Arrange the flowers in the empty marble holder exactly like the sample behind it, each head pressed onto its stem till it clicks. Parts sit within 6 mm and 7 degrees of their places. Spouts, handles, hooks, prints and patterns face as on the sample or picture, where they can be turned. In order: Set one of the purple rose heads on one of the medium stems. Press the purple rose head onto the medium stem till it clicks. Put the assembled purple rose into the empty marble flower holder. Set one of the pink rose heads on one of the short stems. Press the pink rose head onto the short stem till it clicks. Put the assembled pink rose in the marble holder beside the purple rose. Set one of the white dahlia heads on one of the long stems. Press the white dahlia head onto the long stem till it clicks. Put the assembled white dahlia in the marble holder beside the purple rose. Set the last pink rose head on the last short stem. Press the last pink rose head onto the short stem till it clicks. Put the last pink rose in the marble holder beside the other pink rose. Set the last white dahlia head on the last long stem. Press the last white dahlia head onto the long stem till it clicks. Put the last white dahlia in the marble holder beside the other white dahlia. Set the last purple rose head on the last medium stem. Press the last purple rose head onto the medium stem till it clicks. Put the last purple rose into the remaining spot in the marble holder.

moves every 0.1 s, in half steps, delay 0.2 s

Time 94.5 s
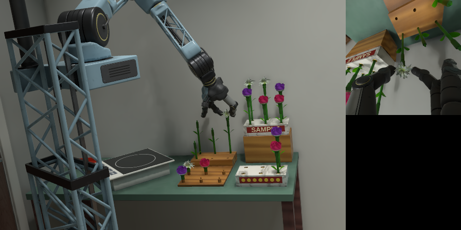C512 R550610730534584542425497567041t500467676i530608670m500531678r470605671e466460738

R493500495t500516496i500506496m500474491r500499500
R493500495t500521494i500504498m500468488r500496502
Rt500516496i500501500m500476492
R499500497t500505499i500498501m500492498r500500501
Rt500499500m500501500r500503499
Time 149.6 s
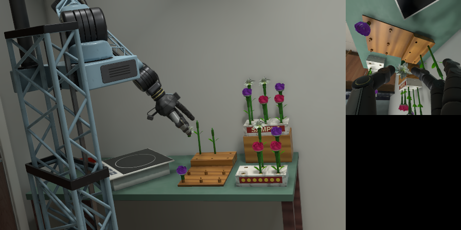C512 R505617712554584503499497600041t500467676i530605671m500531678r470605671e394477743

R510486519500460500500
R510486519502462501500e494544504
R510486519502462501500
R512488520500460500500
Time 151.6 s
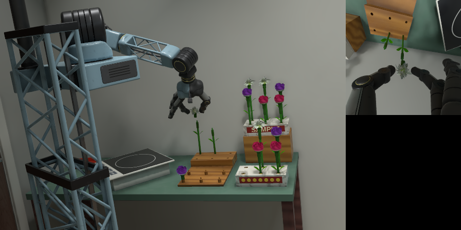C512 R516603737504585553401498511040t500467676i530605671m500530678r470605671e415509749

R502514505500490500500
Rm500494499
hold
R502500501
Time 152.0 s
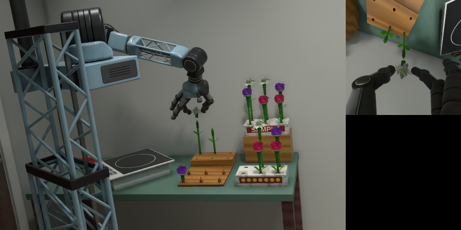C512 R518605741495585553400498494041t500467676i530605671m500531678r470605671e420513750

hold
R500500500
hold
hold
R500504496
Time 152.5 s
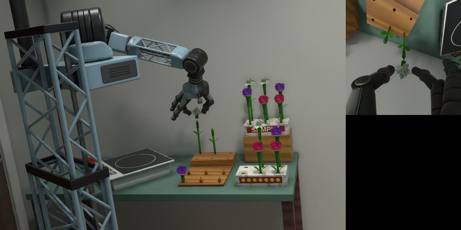C512 R518606741495585553400498494044t500465676i530605671m500533679r470605671e421513750

R500508494502500501500
R500510496e503514499
R501508503
R500508506
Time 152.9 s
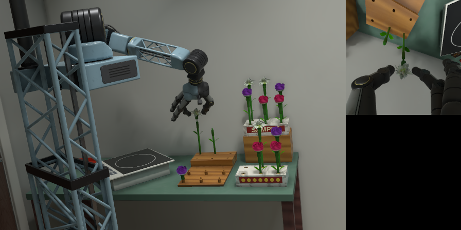C512 R518607741495584553400498494044t500465676i530605671m500533679r470605671e421514750

R499506508
R500506506
R500506506
R499508502
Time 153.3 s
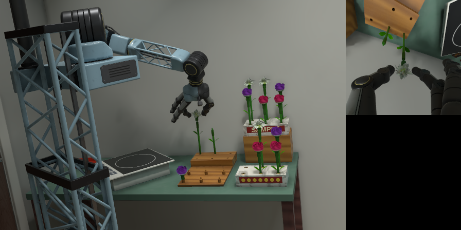C512 R518609742495584554400498494044t500465676i530605671m500533679r470605671e421516750

R499508497
hold
R501502496
hold
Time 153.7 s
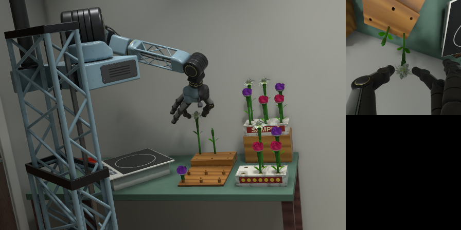C512 R517610742495584553400498494044t500465676i530605671m500533679r470605671e421516749

hold
hold
R497500497t500510498i500501499m500485496r500502499
R494500493t500517496i500500499m500475492r500501500
R493500495t500521494i500497502m500468489r500497502
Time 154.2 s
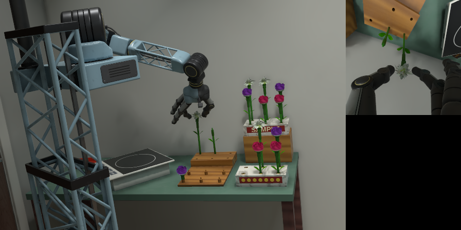C512 R518610742495584554400498494044t500465676i530605671m500533679r470605671e421516749

R497500497t500516496i500496502m500476493r500495503
Rt500505499i500499501m500492498r500499501
Rt500499500i500502499m500501500r500502499
Rt500498500m500501500r500503498
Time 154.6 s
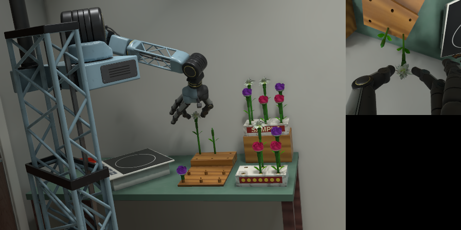C512 R517610741495584554400498494042t500466676i530604672m500532678r470604672e420516749

Rm500501500
Rt500498500m500501500
Rt500497500m500503500
R498500499t500494500i500507496m500505500r500506496
Rt500496500i500513491m500504500r500512492
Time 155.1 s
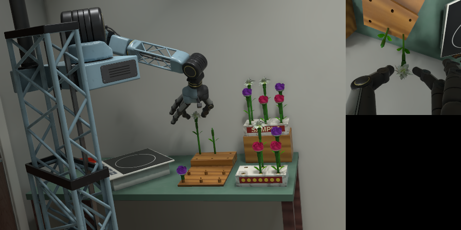C512 R517610741495584553400498494047t500464676i530605671m500534678r470605671e421516749

R500500500t500498500i500514490m500502500r500513491
Ri500512491r500511492
Ri500508493r500509493
R500498500i500505496
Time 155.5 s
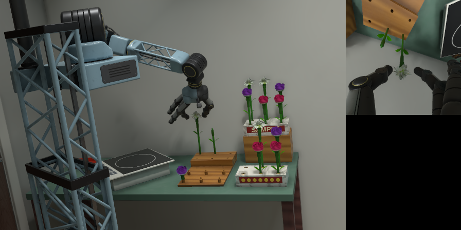C512 R516610741495584554400498494055t500460676i530615664m500538678r470615664e420516749

R498490499i500503497
R498480499t500502500m500498500r500502498
R498468499t500505500m500494500
R496464500t500509500m500491500e489484500
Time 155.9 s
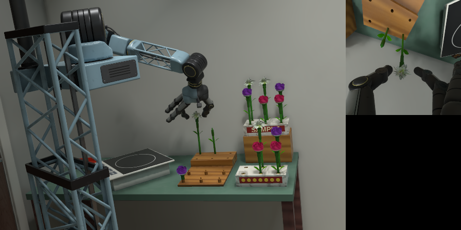C512 R516610741495584553400498494055t500460676i530625657m500538678r470623658e420516749

R496468500t500511500m500489500
R498480499497500501500t500512500m500488500
R500490500493500502500t500512500m500488500
R501496503487500501500t500512500m500488500
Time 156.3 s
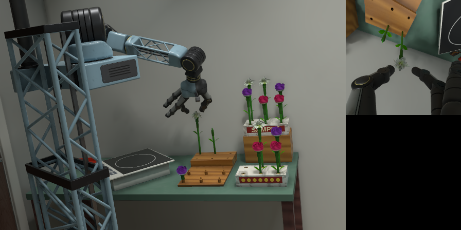C512 R515603741495584553400498494040t500467676i530621661m500530678r470625657e418512750

R501498503485498501500t500503500m500497499
R499498502485498501500t500506498i500502498m500490496r500497503
R500498500489500500500t500501500i500504496m500498500r500500501
Rt500505500m500497501
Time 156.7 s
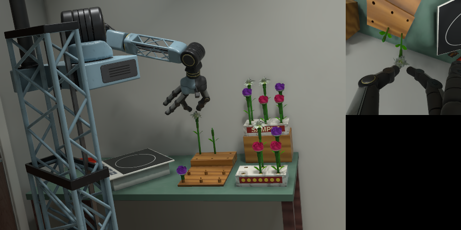C512 R515602741494588547400497494016t500479676i530621661m500518678r470625657e416511749

Rm500499502r500501499
Rt500502500m500499500
Rt500507497i500503497m500488495r500499501
Rt500502500i500505496m500499500r500502498
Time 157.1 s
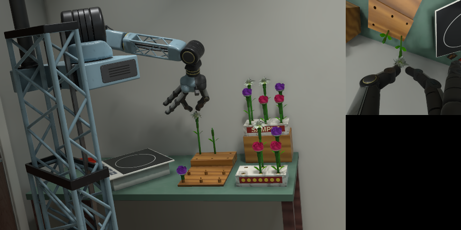C512 R515601741494590543400496494010t500482676i530620661m500515678r470624658e414511749

Rt500504499i500504497m500493498r500501499
Rt500507498i500499500m500490496r500497502
Rt500499501i500504497m500504501r500504497
R502500501
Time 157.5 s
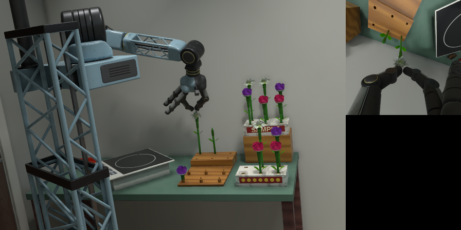C512 R515601741494590543400496494001t500485675i530621660m500510677r470622660e414511749

R505502510r500507494
R508502518r500504496
R507504516
R504506506
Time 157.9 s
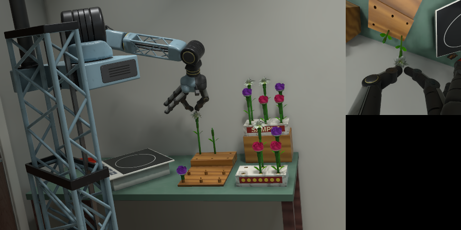C512 R516602742494590543400496494003t500485675i530624658m500512677r470623659e415511749

R500508500r500504497
R501508498r500503497
R500508500r500503497
R500510500
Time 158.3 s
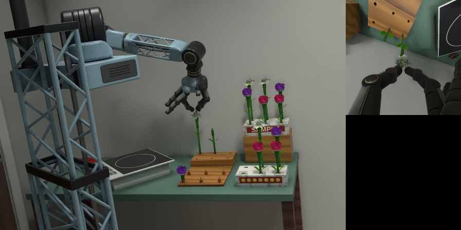C512 R517603744494590543400496494005t500485676i530624657m500513678r470622660e415511749

R500512500
R501516498m500500501e503514499
R501520498e501520498
R498522499m500501501
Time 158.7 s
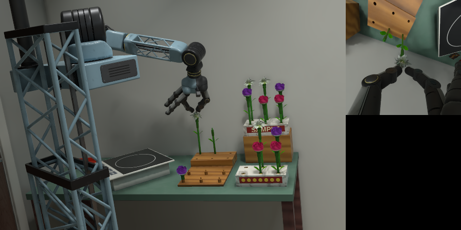C512 R517603744494590543400496494005t500485676i530624657m500514677r470624657e415512749

R497526501t500503499i500498501m500496499r500498502
R499528502t500504499i500493506m500494498r500493506
Ri500493506
Rr500493506
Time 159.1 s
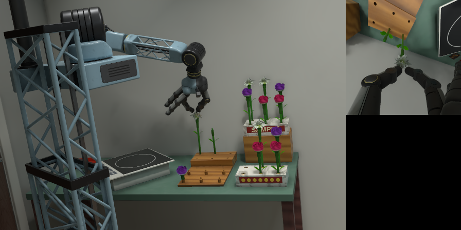C512 R517604744494590543400497494006t500485675i530624657m500514677r470624657e415513749

R497528501i500494505r500495504
Ri500496503
Rr500499500
Rr500499500
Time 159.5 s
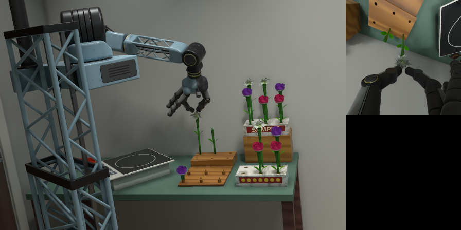C512 R517604744495590544400497494006t500485675i530617663m500514676r470617664e415513749

R497526501497500503500
R497522501
R497518501i500501499m500494499
R497510503t500497500i500503498m500501500r500502499
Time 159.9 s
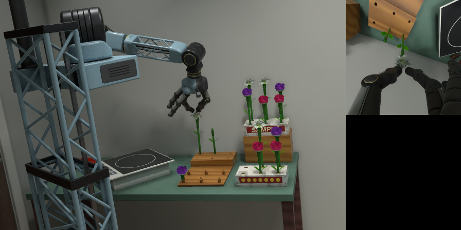C512 R517604743495590543400497494006t500485675i530614666m500514677r470614665e415513749

R499504502t500484501i500507494m500514501r500507495
R499496502t500476501i500510492m500525501r500509493
R500486500500498500500t500475501m500525501r500508494
R500484500500486500500
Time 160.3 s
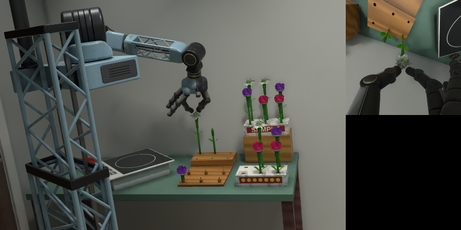C512 R517604744494590542400496494017t500479675i530618662m500520677r470618662e415512749

R501488498500474500500t500490500m500507500e519512501
R503492499500466500500e523522501
R503492499500464500500
R500494500502462501500e531498503
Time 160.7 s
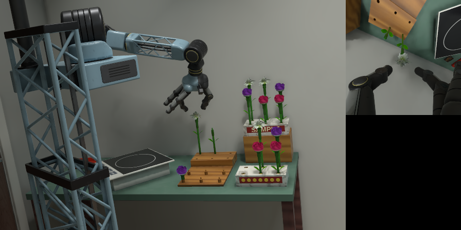C512 R517601744489591541402496482058t500459676i530624657m500540678r470625657e416512749

R503498499503464499500e539474504
R504500501501464498500e539460504
R504500501500466500500e535456505
R500500500500478500500
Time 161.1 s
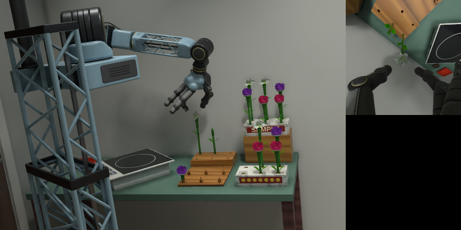C512 R517600744479590537410498456059t500457676i530624657m500540678r470625657e423512750

R500500500500492500500
hold
hold
R500510500500492500500
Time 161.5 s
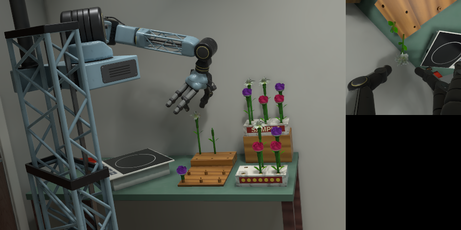C512 R517600744475591534417498444060t500457676i530624657m500540678r470625657e427507750

R498522499500484500500
R498532499500486500500
R499538497
R499534497
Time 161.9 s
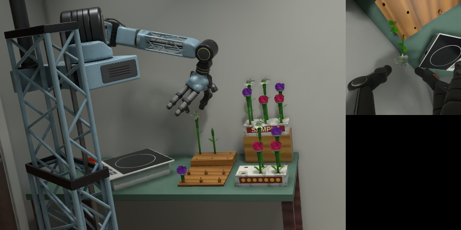C512 R516603744473591532421498439060t500457676i530624657m500540678r470625657e428509750

R498528499t500502500m500498500
R500518500t500505500m500495500
R500510500
Rt500505500m500495500
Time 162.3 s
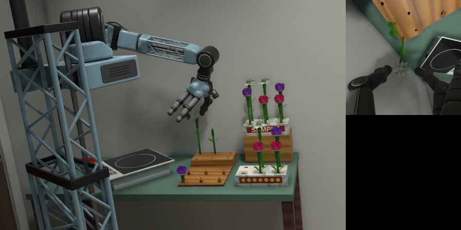C512 R516610744472591532422498438058t500458676i530624657m500540678r470625657e429513750

Rt500505500m500495500
R501500498t500506500m500495500
Rt500506500m500495500
Rt500506500m500495500
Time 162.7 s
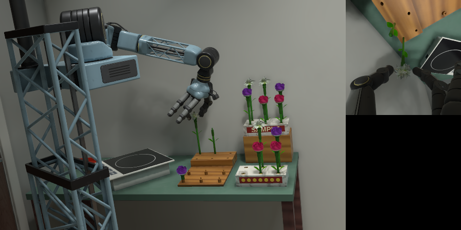C512 R516611744472591532422498438047t500463676i530624657m500534678r470625657e429513750

R500500500t500501500m500499500
Rt500503499i500497502m500494499r500497502
Rt500504498i500493506m500492497r500493506
Rt500506498i500493506m500491497r500493506
Ri500492506m500492498r500492506
Ri500492506r500492506
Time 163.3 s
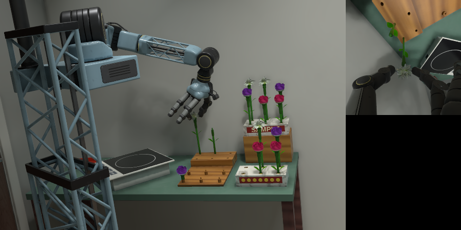C512 R516611743472591532422498438041t500467676i530622659m500531678r470622659e429513750

Ri500492506r500492506
R501500498i500492505r500492505
R506498490505500504500i500492505r500492505
R512494481510500506500
